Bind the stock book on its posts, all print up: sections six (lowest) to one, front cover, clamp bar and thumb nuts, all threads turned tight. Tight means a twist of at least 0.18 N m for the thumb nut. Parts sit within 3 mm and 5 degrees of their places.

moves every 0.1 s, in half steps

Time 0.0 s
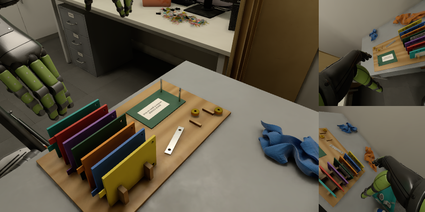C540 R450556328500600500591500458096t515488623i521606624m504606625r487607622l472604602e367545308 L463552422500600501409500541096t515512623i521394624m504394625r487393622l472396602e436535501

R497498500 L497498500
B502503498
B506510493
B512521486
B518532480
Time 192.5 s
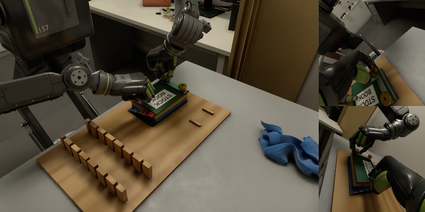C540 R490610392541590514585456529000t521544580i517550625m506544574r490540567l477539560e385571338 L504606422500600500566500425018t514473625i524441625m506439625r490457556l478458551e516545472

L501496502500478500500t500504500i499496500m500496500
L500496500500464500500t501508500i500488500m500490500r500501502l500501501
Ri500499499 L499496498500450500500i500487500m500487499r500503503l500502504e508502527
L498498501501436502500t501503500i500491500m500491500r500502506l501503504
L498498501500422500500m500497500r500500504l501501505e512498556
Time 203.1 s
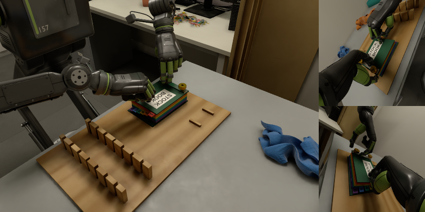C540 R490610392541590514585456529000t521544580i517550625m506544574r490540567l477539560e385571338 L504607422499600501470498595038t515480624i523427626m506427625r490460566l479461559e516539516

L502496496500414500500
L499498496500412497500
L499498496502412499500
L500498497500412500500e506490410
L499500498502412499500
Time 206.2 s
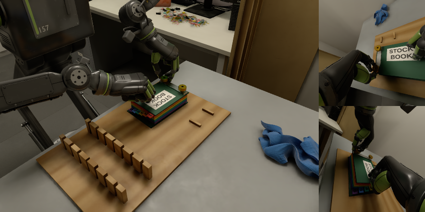C540 R490610391541590514585457529000t521544580i517548625m506544574r490540567l477539560e385571338 L505607423500600501404500528006t514465622i524437627m506450620r490460563l479461557e518533489

Ri499502500 L495496494498580501500m500501500r500500497e503500582
R496516501 L492496494497580500500t505484494i497522492m500502500l500500498e499500581
R496516501i499504501 L492494494497580500500t504487495i497515495r500500497l500500498e495504579
L493496498498580501500i498510497m500505499l500500498e491504574
R498514501 L494496500498578501500t501492497i498509497m500506498r500499497l500499498
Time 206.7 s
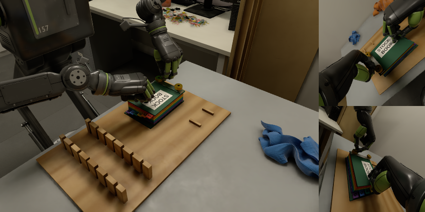C540 R489610391541590514585457529000t521543580i518545624m506544574r490540567l477539560e385571338 L505607422500600501446499584000t516453619i523449624m506450622r490460558l479460553e517534509

Ri499506501 L494496500498576501500t501492497i498511496m500507498
R499514498 L494496500500576500500t501491497l500499499
Ri498507502 L496498501500570500500t501490496i497512495m499507497r499499499l500499499
Ri498508502 L496498501498552501500t499511505i501500501m500497503r499500501l500500501
R499512498i498508502 L496498501498526501500t499507505i501502501m500499503r500501509l500502508
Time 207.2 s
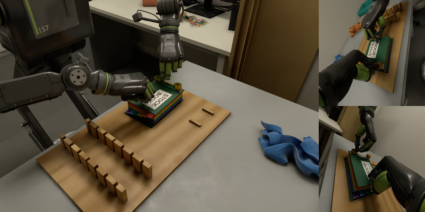C540 R489610391541590514585457529000t521544580i517546624m506544574r490540567l477539560e385571338 L505607422500600501500499600000t516456621i522448626m506450624r490459557l478459552e515533516

Ri498509502 Lt500505504
Lt499499502
R499512498498500501500i498510502 L497498500500500500500t500497500
Ri498510502 Lt501490496i499505497m499505497r500500499l501499499
Ri498511502 Lt501487495i499506497m499506496r500500497l501499497
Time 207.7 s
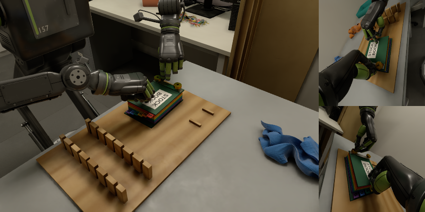C540 R489610391541590514585457529000t521544581i517547624m506544574r490540567l477539560e385570338 L505607422501600500501500600000t515459624i523451625m506450625r490460565l479461559e515534516

Ri498512502 Lt502481492i498509496m499509495
Lt503476489i497511495m499511494r500500497l500500497
Ri498511502 Ll500500498
L500496503t503483492i500502498m499504496
L504492502t501501498i503491501m498491500r500500502l500500502e500508506
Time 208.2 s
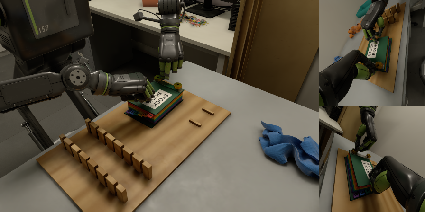C540 R489610391541590514585457529000t521544580i517551625m506544574r490540567l477539560e385570338 L505607422500600501501499600000t515457623i523450625m507451624r490460562l479460555e515534516

R500512500 L504480499500496500500t500520501i503478501m500478502e500510506
L500468500500492500500t499526501i502478501m500478502l500500503e498502510
L497470500500482500500t500521501i501481500m500482501r500500502
L496484498500470500500i499491500r500500502
Ri498508501 L494496500500456500500i499497500m500497500l500500501
